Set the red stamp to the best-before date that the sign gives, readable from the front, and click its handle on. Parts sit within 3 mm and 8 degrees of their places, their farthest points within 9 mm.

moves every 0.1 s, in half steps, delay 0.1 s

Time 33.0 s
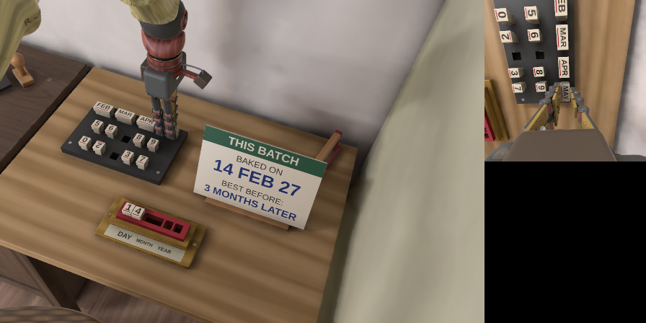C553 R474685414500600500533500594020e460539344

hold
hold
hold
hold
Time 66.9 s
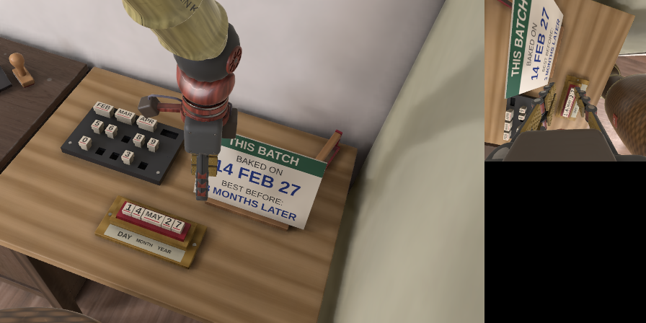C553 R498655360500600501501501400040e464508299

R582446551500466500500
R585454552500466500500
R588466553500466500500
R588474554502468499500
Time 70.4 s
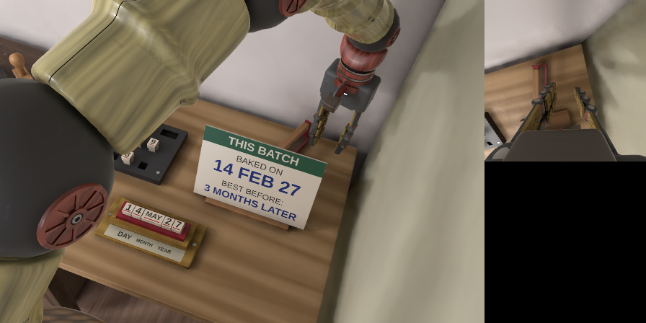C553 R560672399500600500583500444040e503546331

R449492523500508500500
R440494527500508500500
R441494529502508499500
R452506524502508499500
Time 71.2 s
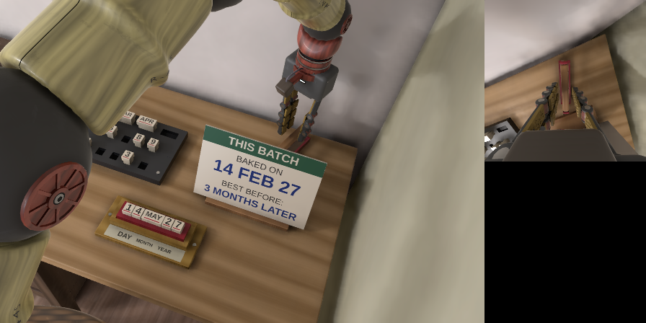C553 R543676408500600500577500436030e495546337

R498550496
R498532496
R497518497
R497504499
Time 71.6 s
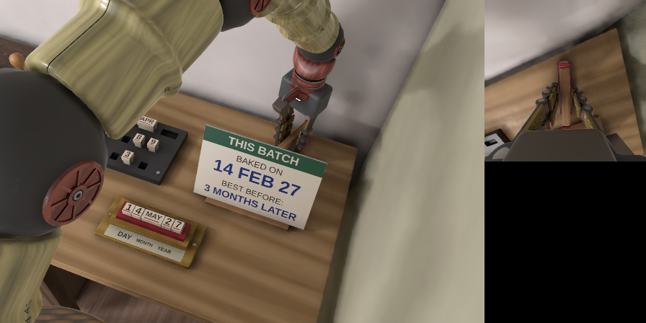C553 R543688408500600500577500436030e497553339

hold
hold
R499498498500500500470
hold
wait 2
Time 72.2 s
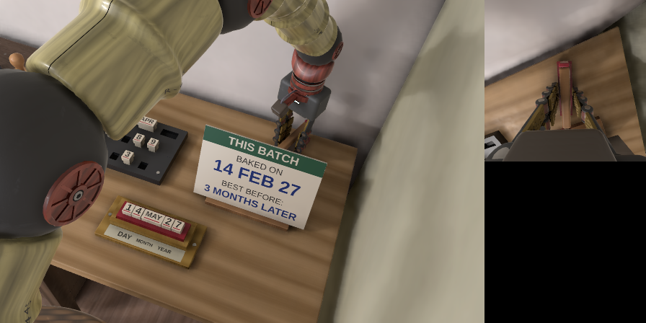C553 R543688408500600500577500436030e497553340

hold
hold
hold
hold
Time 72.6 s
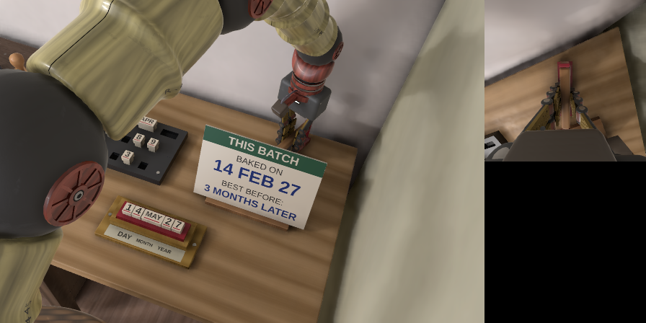C553 R543688408500600500577500436015e497553340

hold
hold
hold
hold
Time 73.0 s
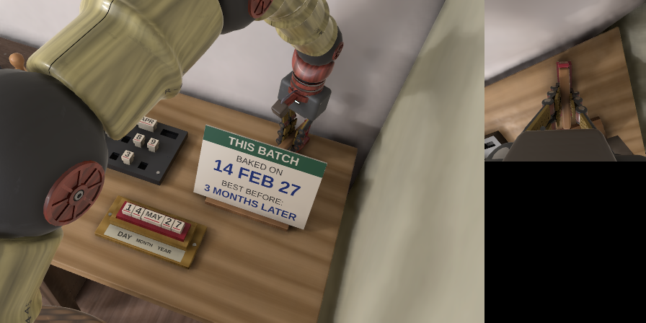C553 R543688408500600500577500436013e497553340

hold
hold
R498486496
R498470496500502500500
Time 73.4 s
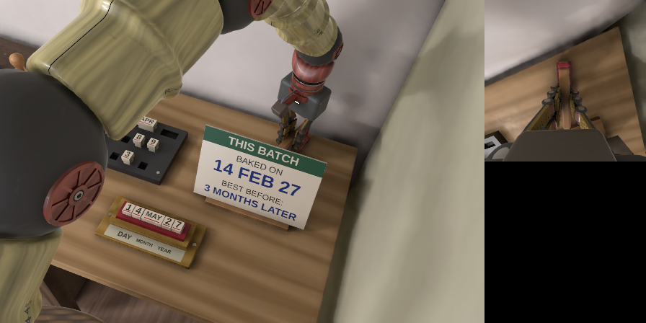C553 R543688408500600500577500436012e497553340

R497444499500510500500
R495422498500518500500
R491400495500524500500
R487386491500526500500
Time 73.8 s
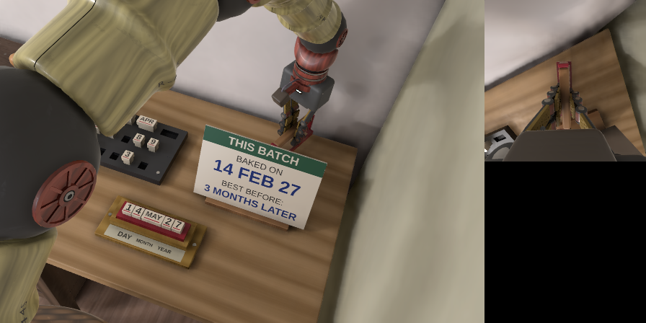C553 R543679407500600500572500431012e495547337

R481382487498526501500
R475386483498528501500
R466390478498528501500
R457392473500528500500
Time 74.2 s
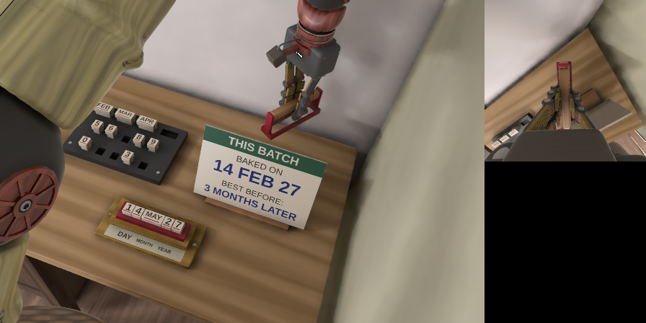C553 R540659406500600501560500420012e489533329

R444400464498528501500
R433412458498528501500
R421430448498528501500
R413450443498528501500
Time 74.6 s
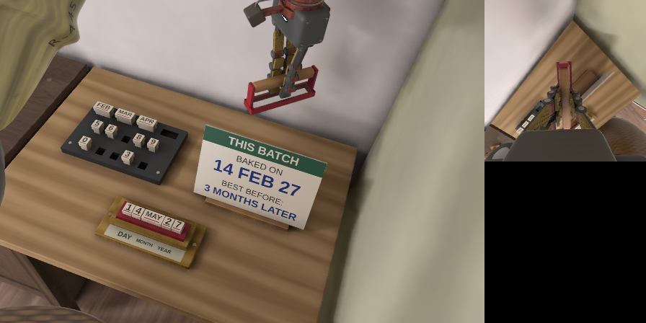C553 R531638400500600501542501409012e479519318

R404474438498528501500
R401496437498528501500
R404520438498528501500
R407536441498528501500
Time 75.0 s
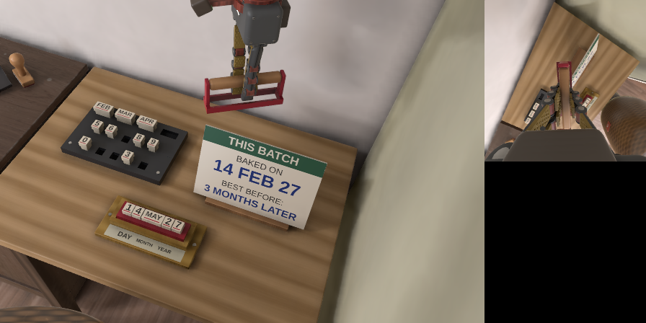C553 R510630386501600501521501402012e467508306

R414554442498528501500
R421564446499526503500
R428574452499526503500
R436582456500528500500
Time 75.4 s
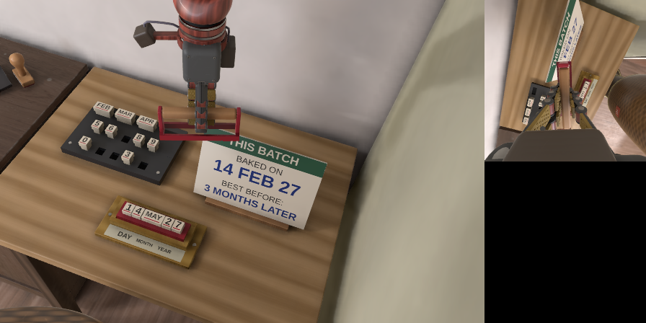C553 R492641375501600500501500400012e460506300

R443590462500528500500
R452592467500528500500
R463588473500528500500
R476578480503526501500
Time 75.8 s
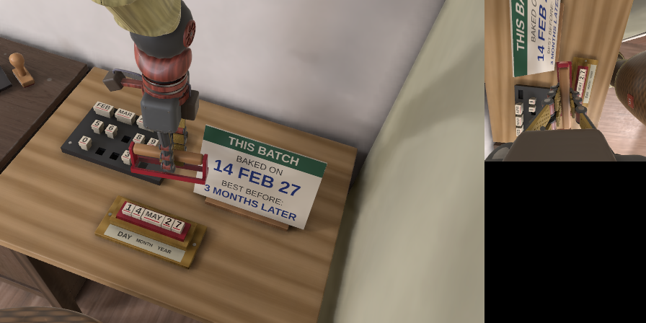C553 R481658368500600499483499401012e459510305

R485556487503518501500
R491532491502510499500
R496512495
R498500496500500500500
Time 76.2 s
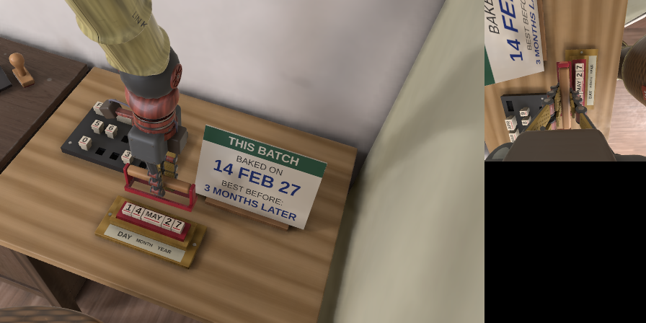C553 R477673365500600500468500405012e460516312

R500496500
hold
hold
hold
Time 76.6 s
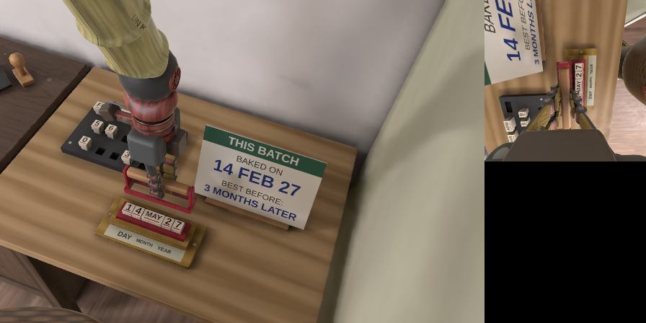C553 R476674365500600500467500406012e460516312

R501496497
hold
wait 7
R498498490
R494498481500502500500
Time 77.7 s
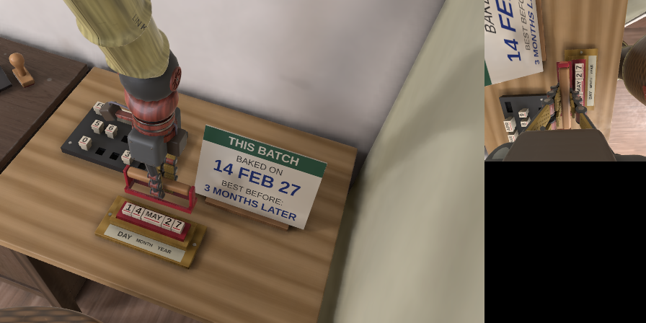C553 R476674365500600500467500406012e460516312

R491500471
R489500466
R489502466
R490500474
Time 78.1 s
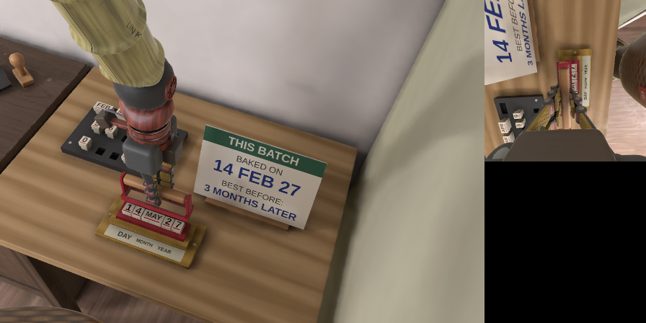C553 R475675360500600500466500406012e459515310

R494502481
R498504490
R500506496
R501506497
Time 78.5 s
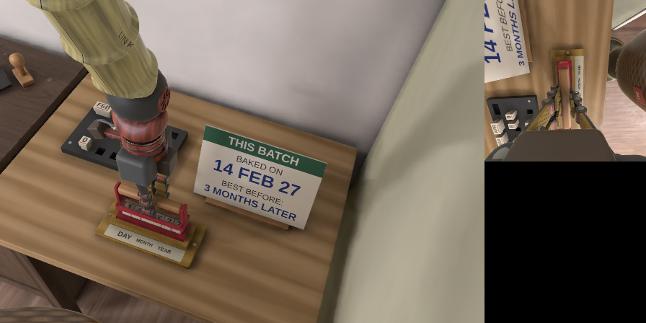C553 R473676356500600500466500406012e459515309

R501504497
R502504499
R499502498
R497502497
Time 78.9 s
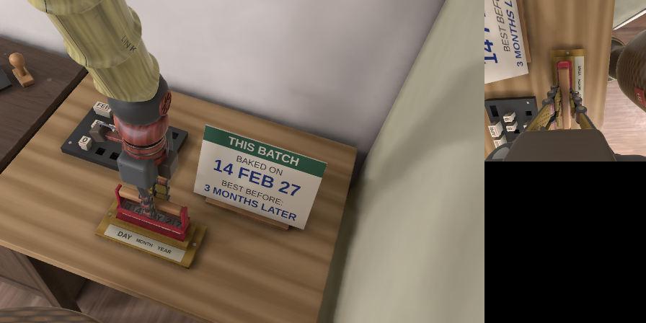C553 R474677356500600500466500406012e459516310

R497502499
R499506498
hold
hold
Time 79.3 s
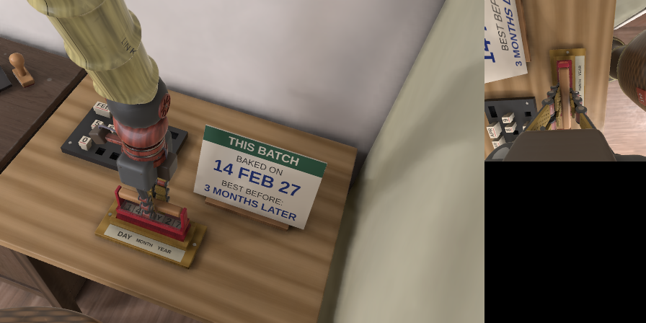C553 R473679356500600500466500406012e459517311

hold
hold
R499502498
R500508500
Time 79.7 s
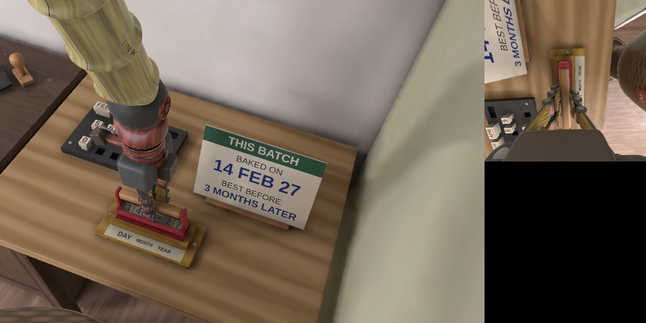C553 R473679356500600500466500406012e459517311

R502514499
R501516497
R501522497
R499528498
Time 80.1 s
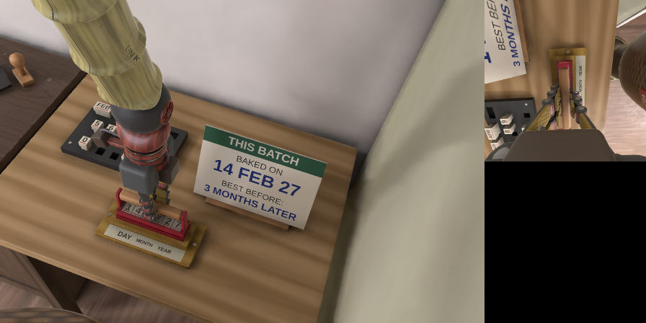C553 R474680356499600501467500406012e460518312

R499534498
R499538498
R499538498
R499540498
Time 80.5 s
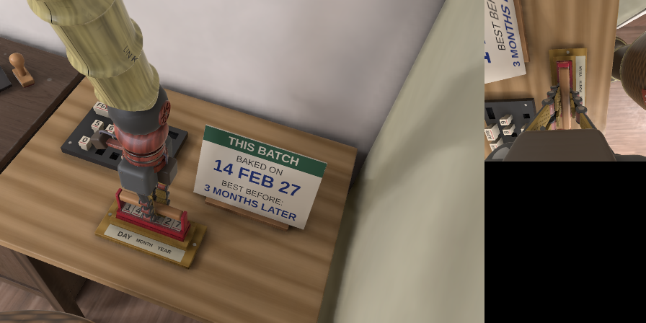C553 R473681356500600501467501406012e460519313

hold
hold
R500528500
R500518500
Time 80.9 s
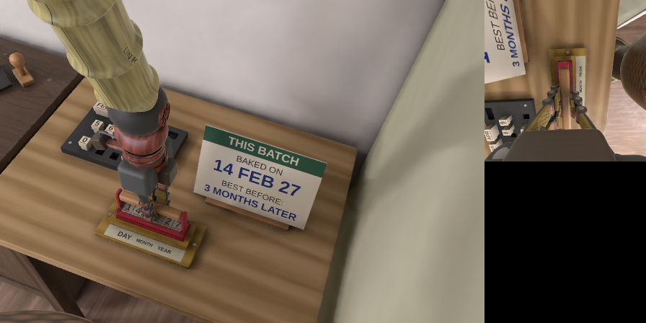C553 R473681356501600501467501406011e460519314

R500508500
R500500500
R500496500
R499492498
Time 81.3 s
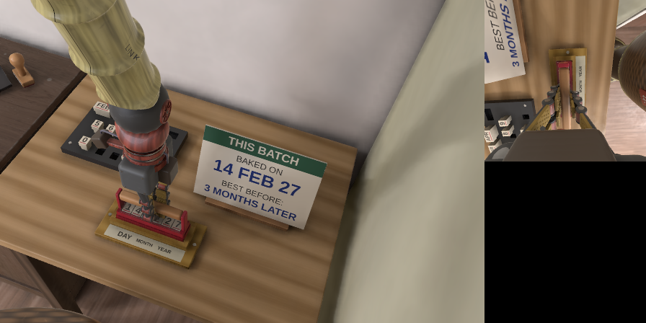C553 R473681356500600499467499406011e460519313

R499490498
R499488498
hold
hold
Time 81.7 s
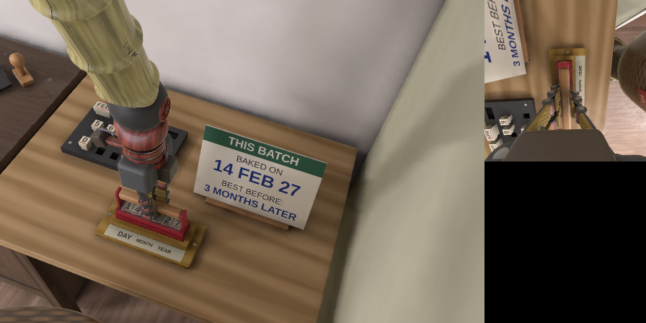C553 R473680356500600499467500406011e460518312

R502496499
hold
hold
R499500498
R499502498
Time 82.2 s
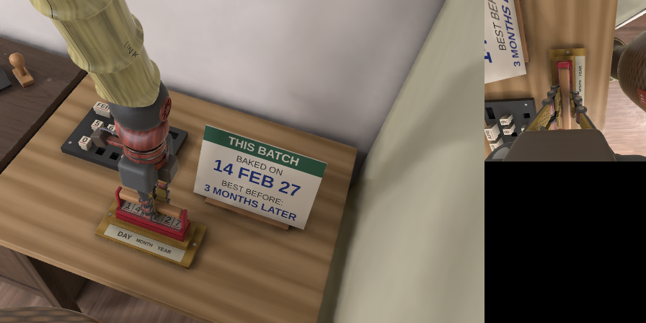C553 R473680356500600499467499406011e460518312

R499504498
R500504500500500500530
hold
hold
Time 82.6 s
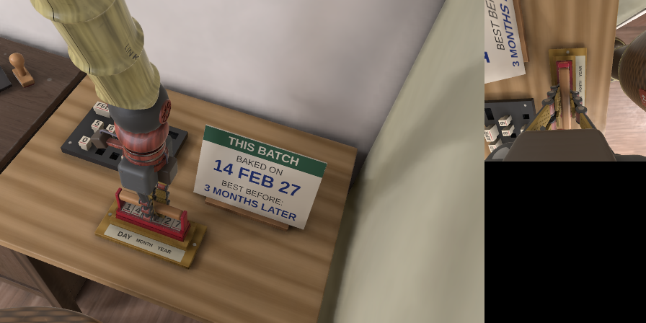C553 R473681356500600499467500406011e460518313

hold
hold
hold
R500500496
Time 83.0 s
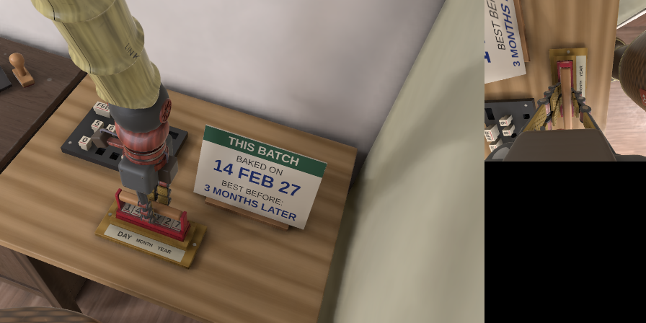C553 R473681356500600500467500406027e460518313

hold
hold
R500488496
R501476497
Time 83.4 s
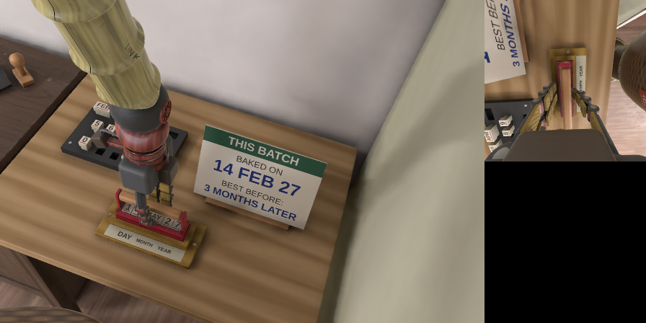C553 R473681356500600500467500406042e460518313

R500454500
R499434498
R500412496
R500402489
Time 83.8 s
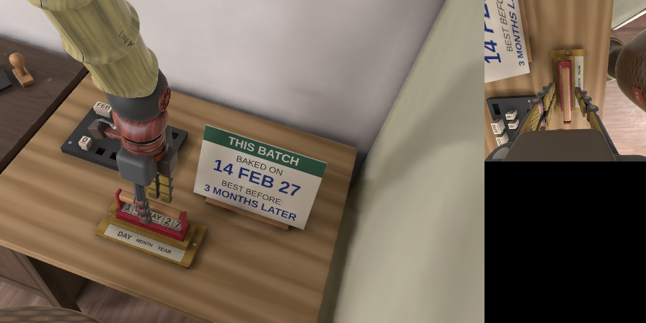C553 R474673356500600500467500406044e458513307

R501406487
R501422482
R502446486
R502468490
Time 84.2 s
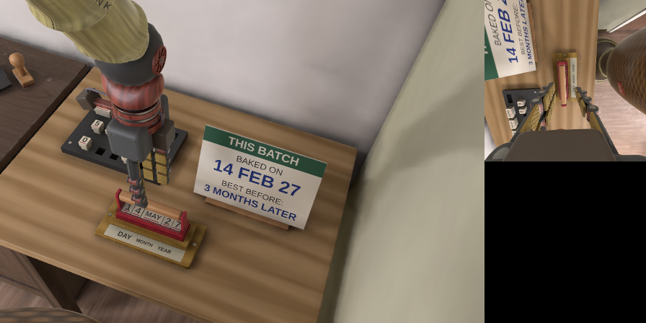C553 R473655353500600500467501406044e453504291

R500486496
hold
hold
R501496497
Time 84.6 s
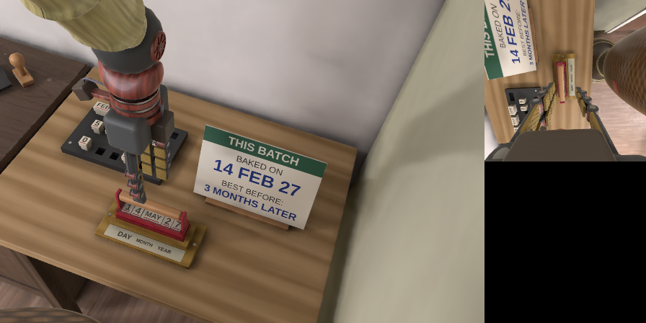C553 R474651352500600500467500406044e452503288

R501496497
hold
hold
hold
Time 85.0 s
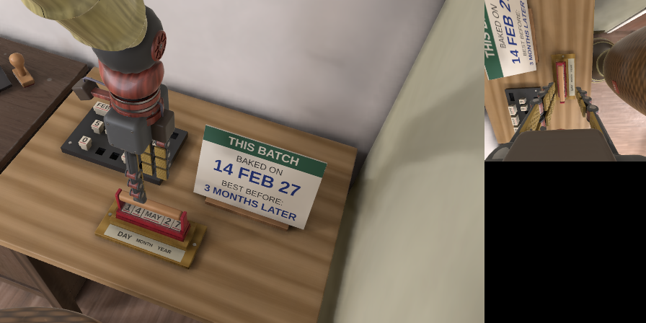C553 R474651352500600500467500406044e452503288

hold
hold
hold
hold
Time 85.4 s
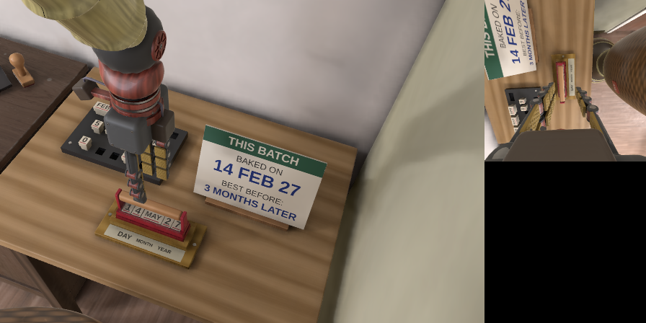C553 R474651352500600500467500406044e452503288

hold
hold
hold
hold
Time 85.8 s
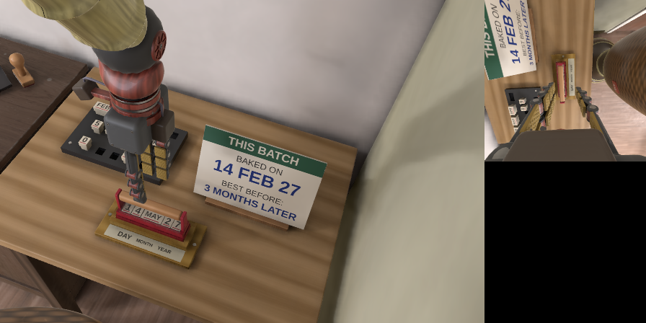C553 R474651352500600500467500406044e452503288

done
